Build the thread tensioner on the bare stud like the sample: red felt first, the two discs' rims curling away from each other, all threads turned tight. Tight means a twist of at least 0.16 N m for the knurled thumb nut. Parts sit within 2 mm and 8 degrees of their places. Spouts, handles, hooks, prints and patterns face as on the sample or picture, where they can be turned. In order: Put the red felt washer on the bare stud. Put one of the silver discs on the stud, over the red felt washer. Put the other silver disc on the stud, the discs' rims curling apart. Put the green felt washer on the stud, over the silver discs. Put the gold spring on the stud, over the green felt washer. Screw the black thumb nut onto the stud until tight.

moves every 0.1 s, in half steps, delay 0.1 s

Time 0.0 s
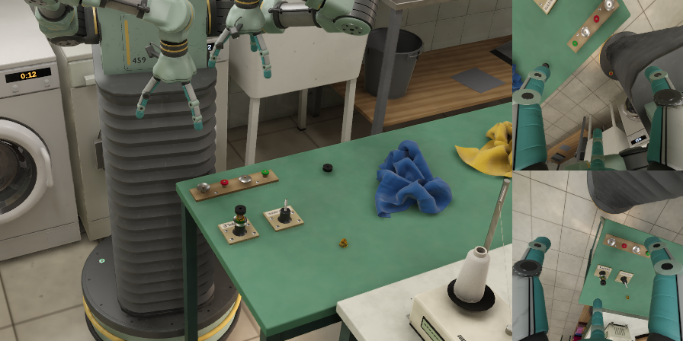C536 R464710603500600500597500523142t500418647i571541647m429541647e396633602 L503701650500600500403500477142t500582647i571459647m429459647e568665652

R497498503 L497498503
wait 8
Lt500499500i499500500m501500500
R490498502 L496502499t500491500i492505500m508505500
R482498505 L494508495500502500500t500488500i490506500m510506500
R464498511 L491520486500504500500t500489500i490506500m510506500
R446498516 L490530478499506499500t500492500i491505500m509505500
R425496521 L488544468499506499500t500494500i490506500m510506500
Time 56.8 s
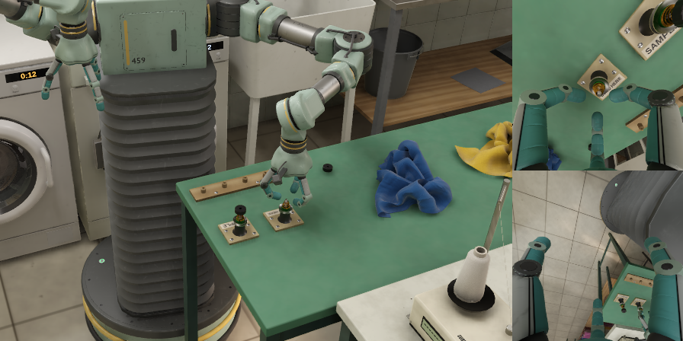C536 R407710620500600500597500523142t500418647i571541647m429541647e338639617 L533757588501600501401501487037t500527633i523486633m477486633e570689648

L559512611500458500500
L559518614500456500500
L558516613500456500500
L558516613500456500500
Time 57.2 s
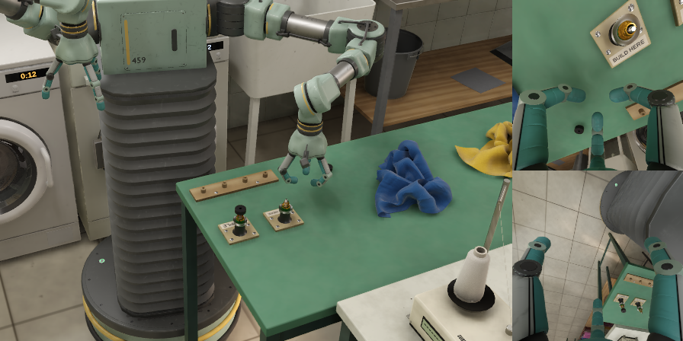C536 R407710621500600500597500523142t500418647i571541647m429541647e338639617 L546759610500600500410500457038t500527633i523486633m477486633e582691673

L556516611500458500500
L556516611500458500500
L550520600500458500500
L543524584500458500500
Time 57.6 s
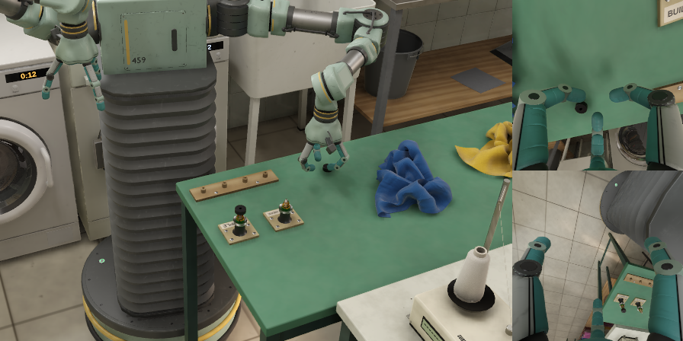C536 R407710621500600500597500523142t500418647i571541647m429541647e338639617 L555762627500600500423500437038t500527633i523486633m477486633e585692691

L527524554500468500500
L514522529
L502514510
hold
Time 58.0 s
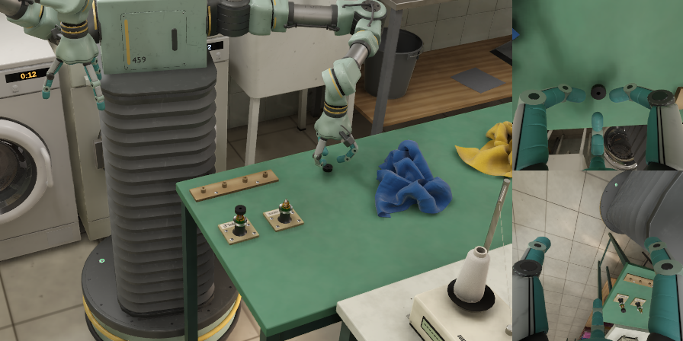C536 R407710621500600500597500523142t500418647i571541647m429541647e338639617 L562767639500600499438499422038t500527633i523486633m477486633e585693704

L497500500
hold
hold
hold
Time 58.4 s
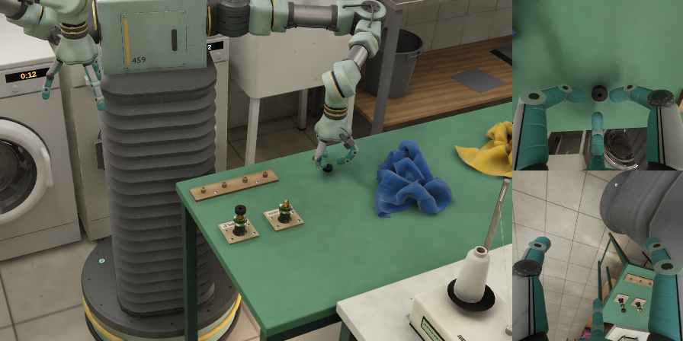C536 R407710621500600500597500523142t500418647i571541647m429541647e338639617 L562768639500600500438500422038t500527633i523486633m477486633e585693704

hold
L499500501
L496510502
L494520500
L494528500
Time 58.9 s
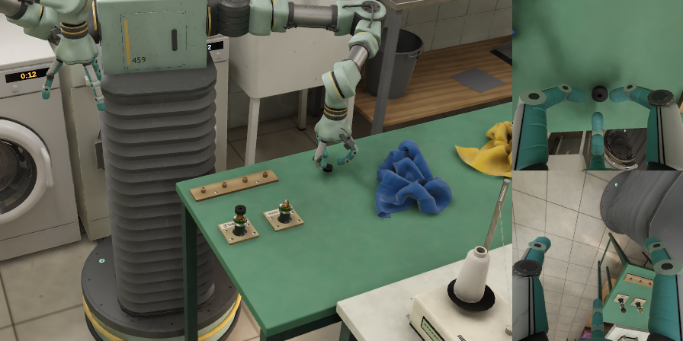C536 R407710621500600500597500523142t500418647i571541647m429541647e338639617 L562769639500600500438500422038t500527633i523486633m477486633e585694704

L497528500
L499522501
L499512501t500494500i495503500m505503500
hold
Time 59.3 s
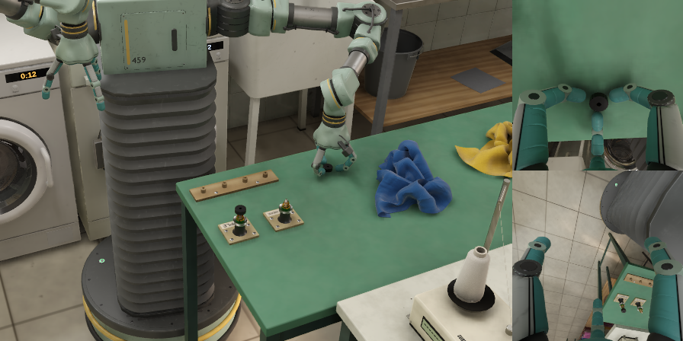C536 R407710621500600500597500523142t500418647i571541647m429541647e338639617 L561774639500600500438500422038t500527633i523486633m477486633e585695703

Lt500495500
Lt500497500i496503500m504503500
Lt500497500i496503500m504503500
Lt500497500i496502500
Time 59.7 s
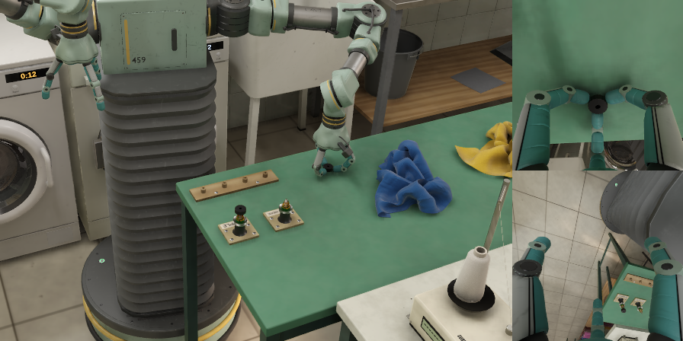C536 R407710621500600500597500523142t500418647i571541647m429541647e338639617 L561774639500600500438500422025t500520633i518490633m483490633e585695702

L497500503t500501499i499501499m501500499
Lt500499498i496503497m504502497
Lt500496497i493504495m507504495
Lt500494497i491505495m508505495
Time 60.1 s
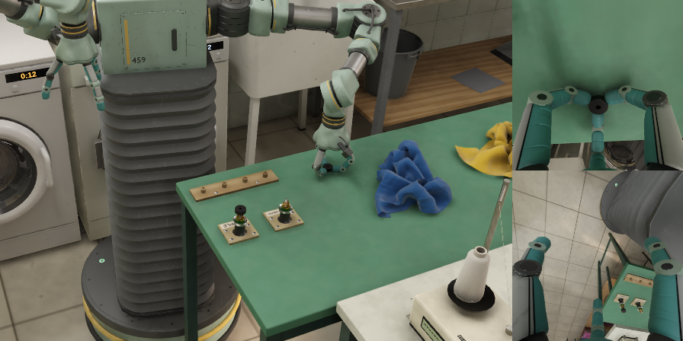C536 R407710621500600500597500523142t500418647i571541647m429541647e338639617 L561775639500600500438500422022t500520632i516491632m484491632e585695702

hold
hold
L499494501
L499484501
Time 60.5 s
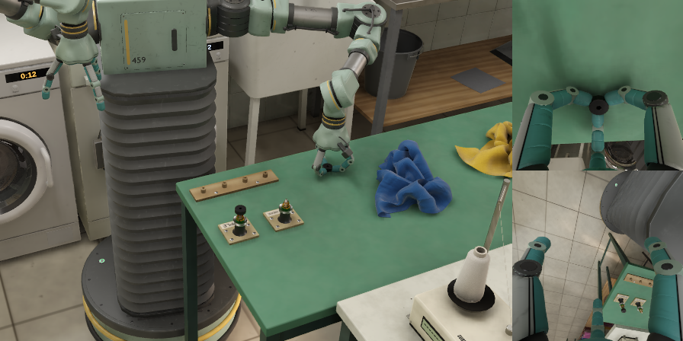C536 R407710621500600500597500523142t500418647i571541647m429541647e338639617 L561775639500600500437500422020t500520632i515491631m485492631e585695702

L497470497
L491450489
L481442470500494500500
L465446440500480500500
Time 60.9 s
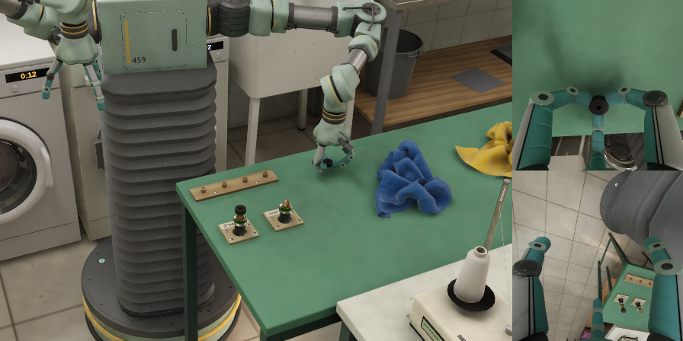C536 R407710621500600500597500523142t500418647i571541647m429541647e338639617 L560768637500600500438500421020t500520632i515491631m485492631e585694702

L452458415501464499500
L445466403501456499500
L443470399500454500500
L442472400500456500500
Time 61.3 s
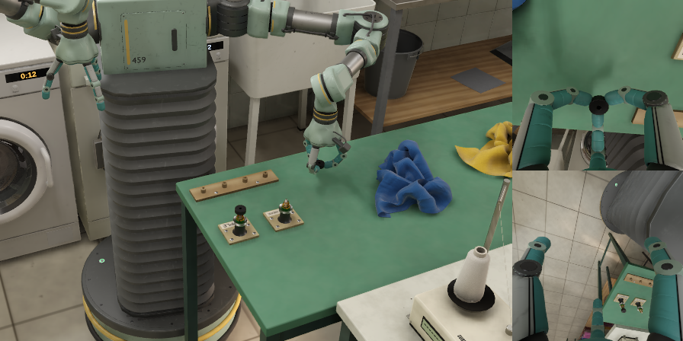C536 R407710620500600500597500523142t500418647i571541647m429541647e338639617 L552762623500600500456501410020t500520632i515491631m485492631e584694688

L442472400500456500500
L443470401499454499500
L443470401499454499500
L443472401499454499500
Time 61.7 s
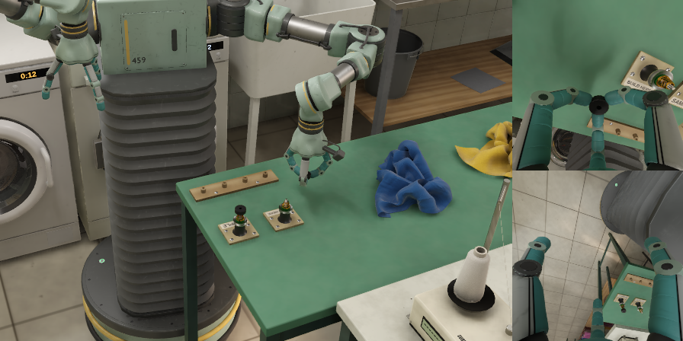C536 R407710621500600500597500523142t500418647i571541647m429541647e338639617 L541756602500600501487501401020t500520632i515491631m485492631e577694662

L446476407500456500500
L454486419500456500500
L465496440500458500500
L478508467497464500500
